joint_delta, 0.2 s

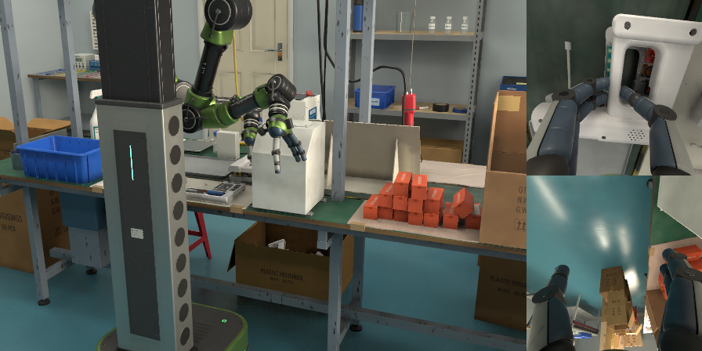R joints 92 -28 144 -42 -99 -91, -4 -462 973, -4 -30 -95, 99 -14 0, 126, tips 0 -75 146, 12 74 147, -12 74 147. L joints -34 31 51 29 -108 36, 481 -130 808, 4 -15 -99, -100 -5 -3, 10, tips 0 14 144, 12 -13 146, -12 -13 146. Torso joints 679. Base. Camera -1633 -1087 1468, 88 38 -29, 40 -92 -1

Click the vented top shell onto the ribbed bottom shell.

R500500500500501500500 L506527443492524479490t500486495i500512495m500513494
